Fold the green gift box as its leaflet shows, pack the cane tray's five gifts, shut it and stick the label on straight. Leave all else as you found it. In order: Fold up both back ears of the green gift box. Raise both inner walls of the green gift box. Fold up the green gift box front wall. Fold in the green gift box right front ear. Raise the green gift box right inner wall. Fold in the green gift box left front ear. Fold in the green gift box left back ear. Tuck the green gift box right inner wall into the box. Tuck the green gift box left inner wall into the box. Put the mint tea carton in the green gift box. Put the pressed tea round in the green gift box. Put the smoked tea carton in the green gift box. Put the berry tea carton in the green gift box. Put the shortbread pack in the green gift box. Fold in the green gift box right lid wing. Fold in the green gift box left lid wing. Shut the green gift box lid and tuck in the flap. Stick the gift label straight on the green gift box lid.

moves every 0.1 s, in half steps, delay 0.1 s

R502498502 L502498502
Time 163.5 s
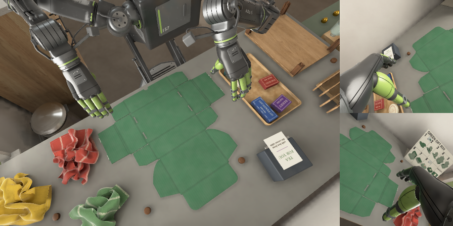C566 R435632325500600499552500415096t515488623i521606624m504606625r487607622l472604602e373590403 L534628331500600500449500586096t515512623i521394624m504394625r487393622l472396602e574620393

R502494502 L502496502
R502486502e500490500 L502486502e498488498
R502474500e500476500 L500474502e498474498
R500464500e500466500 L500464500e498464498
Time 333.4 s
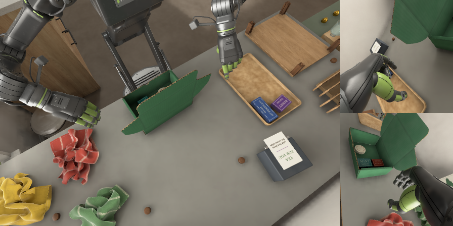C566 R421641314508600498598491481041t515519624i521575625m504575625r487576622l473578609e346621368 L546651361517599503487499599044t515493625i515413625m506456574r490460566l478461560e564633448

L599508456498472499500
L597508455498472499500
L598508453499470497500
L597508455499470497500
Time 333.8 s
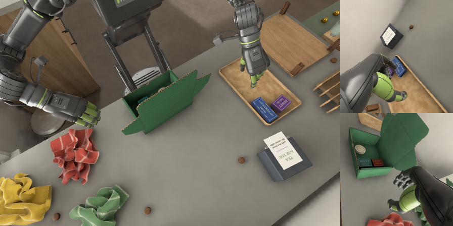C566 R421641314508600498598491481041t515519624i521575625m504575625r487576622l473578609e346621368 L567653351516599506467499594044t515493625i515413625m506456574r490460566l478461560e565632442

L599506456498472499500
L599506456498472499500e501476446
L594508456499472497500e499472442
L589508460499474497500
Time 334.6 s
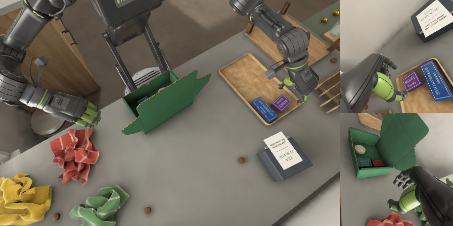C566 R422641313508600498598492481041t515519624i521575625m504575625r487576622l473578609e346621368 L602657334512599512435499576044t515493625i515413625m506456574r490460566l478461560e564623421

hold
L499534502500502500500t500498500i500502500
L499568502500504500500t500493500i500507500m500500499r500500499l501500499
L499580502t500499500i500502500m500500501r500499500l501500500
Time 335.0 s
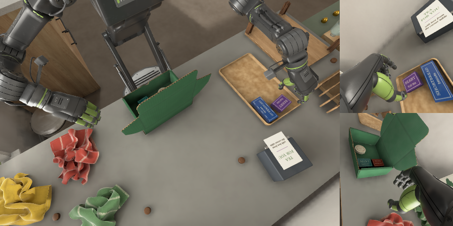C566 R421641314508600498598491481041t515519624i521575625m504575625r487576622l473578609e346621368 L602659334513599511436500577043t515493625i515413625m506456574r490460566l478461560e563624421

L499570502t500493500i500507500m500500499r500500499l500500499
L498556503t500501500i500499500m500500501r500500501l500500501
L501540503t500500499
L499522502t500502500
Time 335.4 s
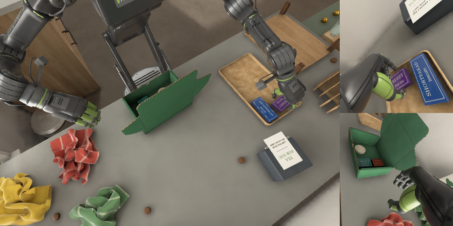C566 R421641314508600498598491481041t515519624i521575625m504575625r487576622l473578609e346621368 L602675334513598511437499578034t515487625i515420626m506456574r490460565l479461559e560629422

L499508502i500499500
Ll500500499
Lt500495500i500505500
hold
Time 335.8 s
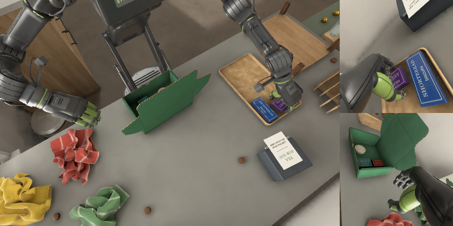C566 R421641314508600498598491481041t515519624i521575625m504575625r487576622l473578609e346621368 L602678334513598511437500578038t515489625i515417626m506456574r490460566l479461560e559630422

hold
Lt500496500i500505500
Li500505500
Lt500501500i500501500
Lt501495499i501505499m500500499r500500499
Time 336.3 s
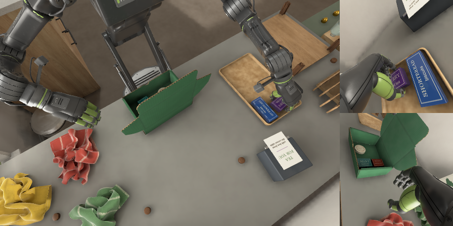C566 R421641314508600498598491481041t515519624i521575625m504575625r487576622l473578609e346621368 L601678334513599511437500578030t515485625i515423626m506456574r490460566l479461559e559630422

Lt501489498i501511498m500500497r500500497l501500497
Lt501485498i501514498
Lm500500497r500500497
Lt501485498i501515498m500500497r500500497l501500498
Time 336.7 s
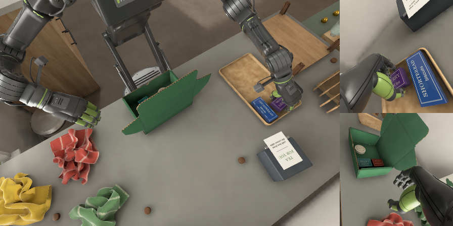C566 R421641314508600498598491481041t515519624i521575625m504575625r487576622l473578609e346621368 L602678334513599511437500578029t515484624i515424625m506456572r490460563l479461557e559630422

Lt501485498m500500497r500500497l500500498
Lm500500497r500500497l500500498
Lm500500497r500500497l500500498
hold
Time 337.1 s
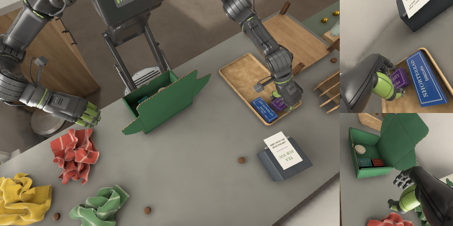C566 R421641314508600498598491481041t515519624i521575625m504575625r487576622l473578609e346621368 L602678334513598511437500578028t515484624i515424626m506456568r490460560l479461554e559630422

L498490503m500500497r500499497l500499498
L491454506500504500500
L478420512500510500500m500500497
L448426526500522500500m500499498r499499499l500499499
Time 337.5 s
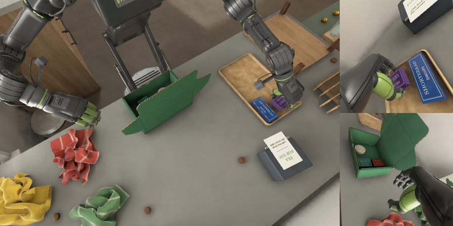C566 R421641313508600498598491481041t515519624i521575625m504575625r487576622l473578609e346621368 L599669335514598510440500580028t515483624i515424626m506456564r491459557l479460552e561629424

L417454542500534500500e521508568
L401472551500540500500
L400476550502542501500t500485497i502515497r500498499l500499499
L398476549502542501500
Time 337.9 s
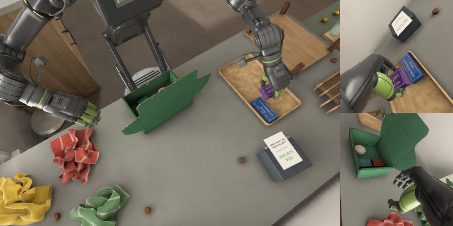C566 R421641314508600498598491481041t515519624i521575625m504575625r487576622l473578609e346621368 L583662343517598506460501592029t515483624i515424626m506455563r490459557l478459551e565630435

L400478550501542503500
L400478550501542503500
L398476549502542501500
L397476551502542501500
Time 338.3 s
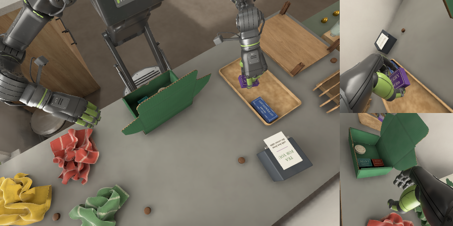C566 R421641314508600498598491481041t515519624i521575625m504575625r487576622l473578609e346621368 L561657353518598501490501599029t514484624i515424625m506455563r490457556l478458551e566631447

L400478550501542503500
L400478550501542503500
L397478546502542501500
L394480533503544502500
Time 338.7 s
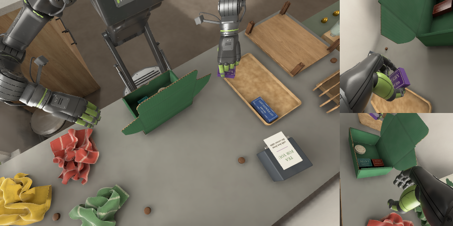C566 R421641314508600498598491481041t515519624i521575625m504575625r487576622l473578609e346621368 L540652364518598495520501598029t514484624i515424625m506455563r490457556l478458551e567630454

L394484511502546501500
L398492478501546503500
L404498449501546503500
L410500433502544501500
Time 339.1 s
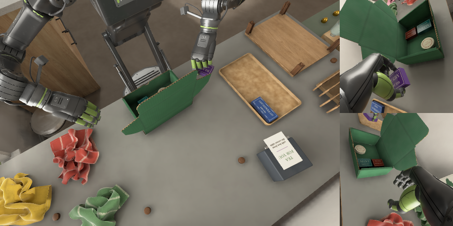C566 R421641314508600498598491481041t515519624i521575625m504575625r487576622l473578609e346621368 L518650363515598491552500586029t514484624i515424625m506455563r490457556l478458551e565632446

L413500431500542500500
L415502432499540502500
L418506434499538502500
L433528448499528502500
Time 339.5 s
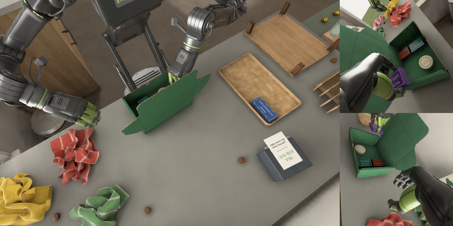C566 R421641313508600498598492481041t515519624i521575625m504575625r487576622l473578609e346621368 L498651348512598487576499566029t514484624i515424625m506455563r490457556l478458551e557634424

L453550466499516502500
L475540484499508502500
hold
hold
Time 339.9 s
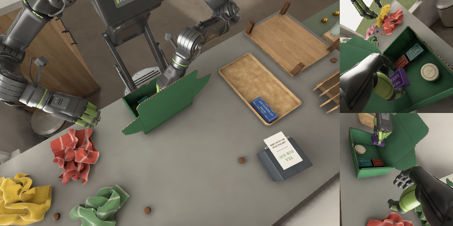C566 R421641314508600498598491481041t515519624i521575625m504575625r487576622l473578609e346621368 L489658341510599486583499556029t514484624i515424625m506455563r490457556l478458551e550636415

hold
L502532501
L502564501
L502576504
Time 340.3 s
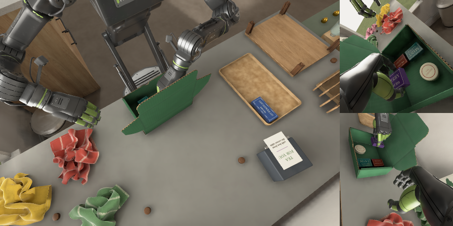C566 R421641314508600498598491481041t515519624i521575625m504575625r487576622l473578609e346621368 L489663341510599486583500556029t514484624i515424625m506455563r490457556l478458551e549637416

L501566503
L501554503
L500538504
L501520503
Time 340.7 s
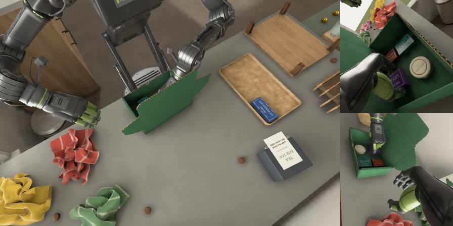C566 R421641314508600498598491481041t515519624i521575625m504575625r487576622l473578609e346621368 L489676341510599486582500557029t514484624i515424625m506455563r490457556l478458551e547641421

hold
hold
hold
Lt501492499i501507499
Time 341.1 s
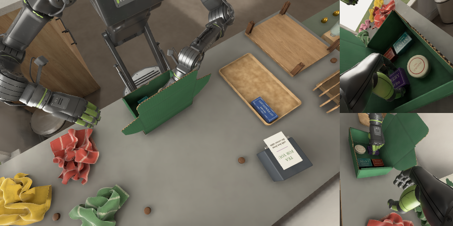C566 R421641314508600498598491481041t515519624i521575625m504575625r487576622l473578609e346621368 L489678341510599486583500556029t514484624i515424625m506455563r490457556l478458551e547642422

Lt500499500i500501500
Lt500502500i500498500
Lt500504500i500496500
Lt500506500i500493500m500501503r500501502l500501501
Lm500501506r500503503l501503503
Lt501503500i500497500r500502506l500501504
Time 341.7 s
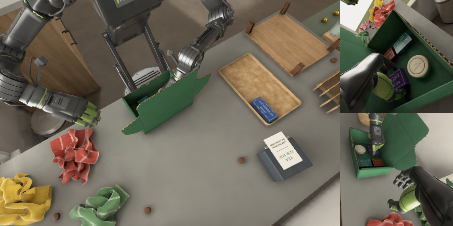C566 R421641314508600498598491481041t515519624i521575625m504575625r487576622l473578609e346621368 L489678341510599486582500557035t514488624i515419625m506455564r490457556l478458551e547642422

Lt501500500m500500506r500501504l500501503
Lm500500505l501501506
Lm500500505r500500502
L499474502r500500502
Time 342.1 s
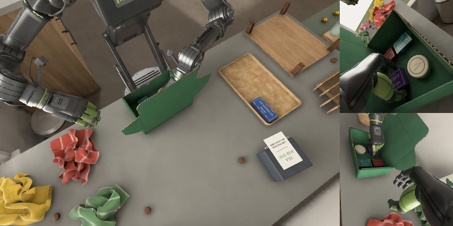C566 R421641314508600498598491481041t515519624i521575625m504575625r487576622l473578609e346621368 L489678341510599486582500557039t515490624i515416625m506456572r490459562l479461557e547642422

L499430502r500500502
L505398503500502500500r500500502
L511392509r500500502
L529408525500502500500r500500502
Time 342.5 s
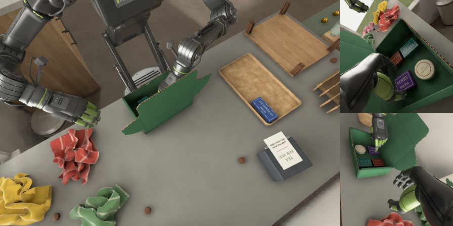C566 R421641314508600498598491481041t515519624i521575625m504575625r487576622l473578609e346621368 L490663341510598485583500556038t515490624i515416625m506456574r490460564l479461559e550636417

L554436546
L575462561500502500500
L582482568
L584492572
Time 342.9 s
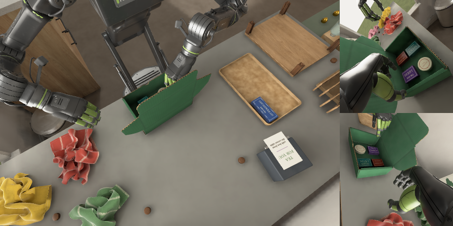C566 R421641314508600498598491481041t515519624i521575625m504575625r487576622l473578609e346621368 L500651349510598485584500555038t515490624i515416625m506456574r490460566l479461559e558632424

L586494571502502501500
L588496563t500502500i500498500
L594498545501502498500
L600500518501502498500
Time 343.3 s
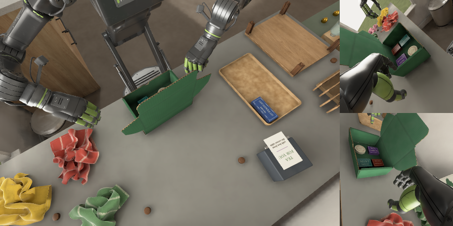C566 R421641314508600498598491481041t515519624i521575625m504575625r487576622l473578609e346621368 L518650364509598485584501554039t515490624i515416625m506456574r490460566l479461559e569627444

L599504482
L596508457500502500500
L592510444
L590510443500502500500
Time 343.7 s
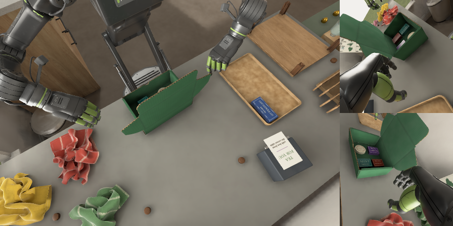C566 R421641314508600498598491481041t515519624i521575625m504575625r487576622l473578609e346621368 L540651361509598485585500553041t515492624i515415625m506456574r490460566l479461559e573622449

L590510443
L587508444501502498500
L587510444501502498500
L590510443
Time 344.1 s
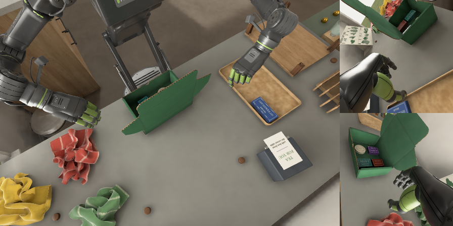C566 R422641314508600498598491481041t515519624i521575625m504575625r487576622l473578609e346621368 L559653348508599485586500552041t515492624i515415625m506456574r490460566l479461559e572620438

L591510442498502499500
L583508448
L565506461
L554504468
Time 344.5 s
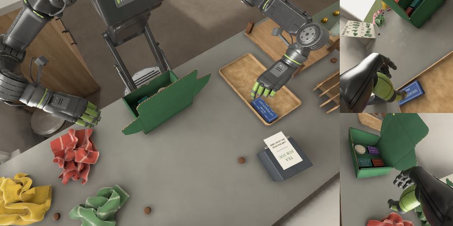C566 R422641313508600498598492481041t515519624i521575625m504575625r487576622l473578609e346621368 L577656335507599485587501550041t515492624i515415625m506456574r490460566l479461559e569614420

L541502476
L519500488501500498500
hold
hold
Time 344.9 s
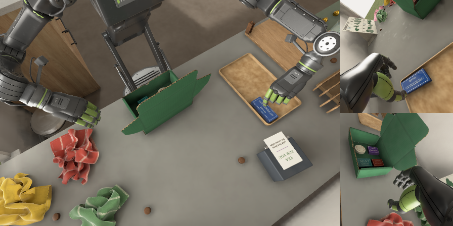C566 R421641313508600498598491481041t515519624i521575625m504575625r487576622l473578609e346621368 L586656330508599485587501550041t515492624i515415625m506456574r490460566l479461559e565606408

hold
hold
L503538507488500493500t500499500
L506576509478500486500t500494500i500505500m500500499
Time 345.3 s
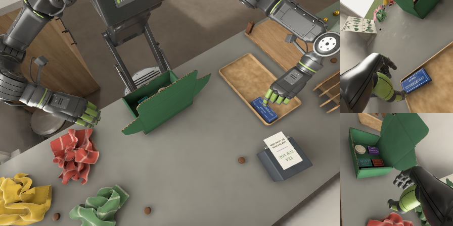C566 R421641314508600498598491481041t515519624i521575625m504575625r487576622l473578609e346621368 L586656330509599485587500550041t515492624i515415625m506456574r490460566l479461559e565606408

L507586511481500488500t500499500i500501500m500501500
L505572508489500495500t500492500i500507500m500500499r500500499l500499499
L504554505t500501500i500499500m500500501r500500501l500499500
L506536506i500499500
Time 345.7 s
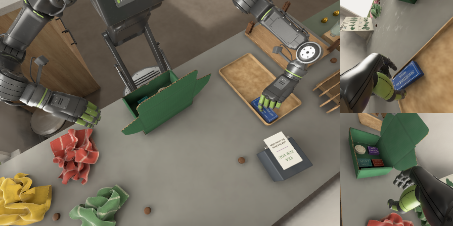C566 R422641314508600498598491481041t515519624i521575625m504575625r487576622l473578609e346621368 L587673330515595474587500550036t515488624i515418626m506457574r490460566l479461559e564617415

L506516506t500504500r500500501l500500501
hold
Li500499500
Lt500494500i500504500
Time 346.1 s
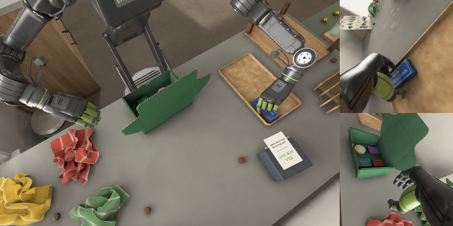C566 R421641314508600498598491481041t515519624i521575625m504575625r487576622l473578609e346621368 L588678331515595473587500550038t515490624i515417625m506456575r490460566l479461560e563618413

Li500505500
hold
Lt500496500i500505500
Lt500497500i500505500
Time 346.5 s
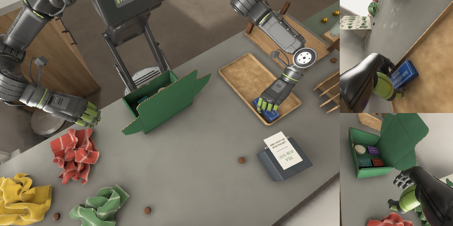C566 R421641314508600498598491481041t515519624i521575625m504575625r487576622l473578609e346621368 L588678331515595473587500550030t515484624i515421626m506456575r490460566l479461560e563618413

Lt500497500i500505500
Lt500497500i500501500
Lt500496499i500505499m500500499r500500499
Lt501489498i502513497m500500497r500500497l500500498
Lt501482496i502520495
Lt501480496i502520496m500500497r500500497l501500497
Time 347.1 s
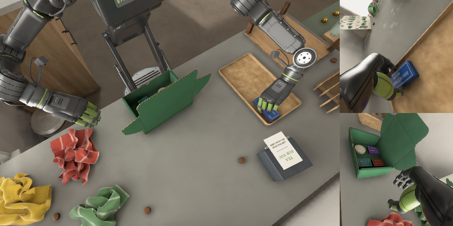C566 R421641314508600498598491481041t515519624i521575625m504575625r487576622l473578609e346621368 L588678331515595473587500550025t515482624i515426625m506456574r490460565l479461559e563618413

Li502519496m500500497r500500497
Lm500500497r500500497l501499497
Lt502480496m500500497r500500497
Lm500500497r500500497l500500498
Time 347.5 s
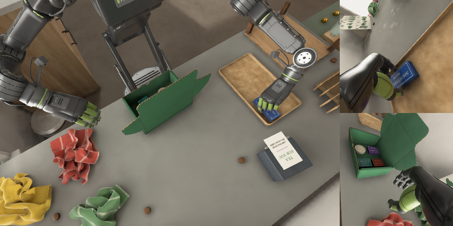C566 R421641314508600498598491481041t515519624i521575625m504575625r487576622l473578609e346621368 L588678331515595473587500550024t515481624i515427625m506456569r490460561l479460555e563618413

Lm500500497l500500498
Lm500500497r500499497l500500498
L498490503
L491454506m500499497l500499498
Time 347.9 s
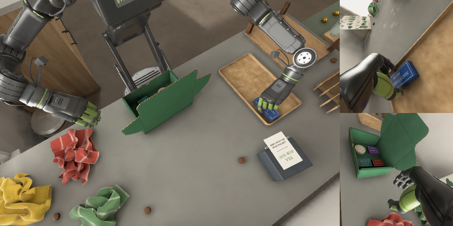C566 R421641314508600498598491481041t515519624i521575625m504575625r487576622l473578609e346621368 L588678331515595473587500550024t515481624i515427625m506456566r490460558l479460553e563618413

L483420513
L459428528r499499499e529510570
L436454542500498500500e525520584
L420472551e517524586
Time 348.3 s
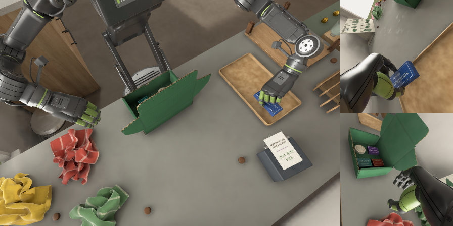C566 R421641314508600498598491481041t515519624i521575625m504575625r487576622l473578609e346621368 L584666334516595473586500550025t515481624i515427625m506455563r490459557l479459551e568619423

L414474554e513518581
L407474557
L407472557499498502500
L407472557
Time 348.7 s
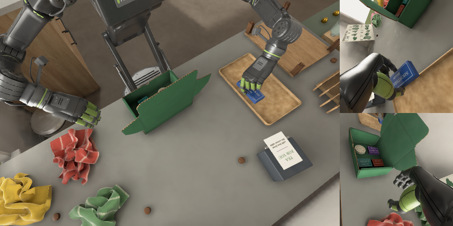C566 R421641314508600498598491481041t515519624i521575625m504575625r487576622l473578609e346621368 L566660346516595474586499551025t515481624i515427625m506455563r490458556l478459551e571623441

L407474557
L407474557500498500500
L407472557
L406474552
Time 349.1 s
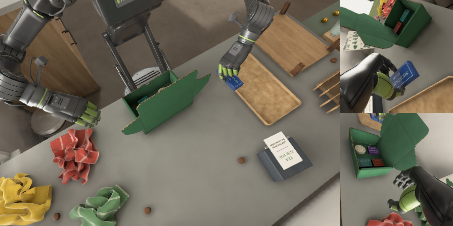C566 R421641314508600498598491481041t515519624i521575625m504575625r487576622l473578609e346621368 L546655358517595473585500553025t515481624i515427625m506455563r490458556l478459551e572623453

L402476542501498503500
L398482519
L397490487
L400494460500498500500
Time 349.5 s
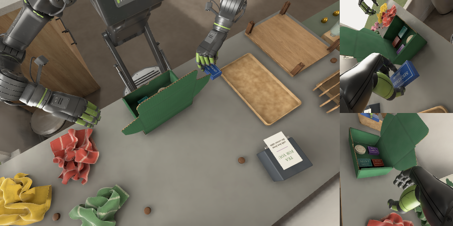C566 R421640314508600498598491481041t515519624i521575625m504575625r487576622l473578609e346621368 L525650367517595474584500554025t515481624i515427625m506455563r490458556l478459551e571625454

L404498446
L407500441
L407500441499498502500
L406500443
